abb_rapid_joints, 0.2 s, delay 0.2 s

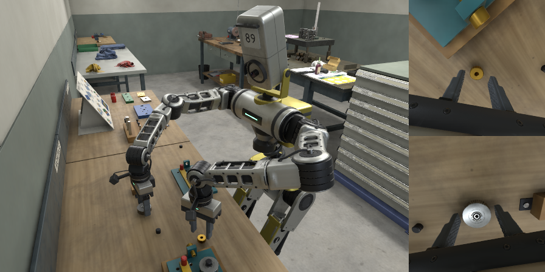R joints 94 1 -113 52 -72 75 -133, 552 -19 20, 0 0 -100, 0 -100 0, 64. L joints 105 46 -115 104 97 -74 85, 442 207 45, 0 0 -100, 50 -87 0, 44. Torso joints 379. Base. Camera 745 778 690, -43 -78 -44, -87 49 0
T_ROB_R: MoveAbsJ [94.4,1.3,-113.1,51.6,-71.7,75.2,-132.9], vmax, fine, tool0;
T_ROB_R: g_MoveTo 64.2;
T_ROB_L: MoveAbsJ [105.0,45.6,-115.2,103.5,97.3,-73.7,84.6], vmax, fine, tool0;
T_ROB_L: g_MoveTo 44.1;
Set_torso [378.6];
Set_base [0.0,0.0,0.0];

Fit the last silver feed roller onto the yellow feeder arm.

T_ROB_R: MoveAbsJ [93.7,1.1,-113.3,51.2,-72.0,74.6,-133.0], vmax, fine, tool0;
Set_base [-0.2,0.0,0.0];
